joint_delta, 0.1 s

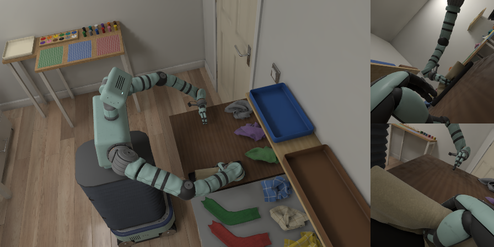R joints 67 50 -67 59 151 -90 -40, 520 -217 779, -37 4 -93, 10 99 0, 0, tips 13 36 102, 18 48 104, 4 45 103. L joints 73 45 -97 50 -11 88 27, 546 141 801, -4 -71 -71, 4 71 -71, 37, tips 13 -15 104, 17 -64 105, 3 -64 105. Torso joints 202. Base. Camera 284 -1055 2262, 8 64 -76, 97 -22 -9

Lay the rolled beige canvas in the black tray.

R495498508497495495501500t502510496i499491497m500498499 L500500500500500500500501t500500500i500499500 B500500500
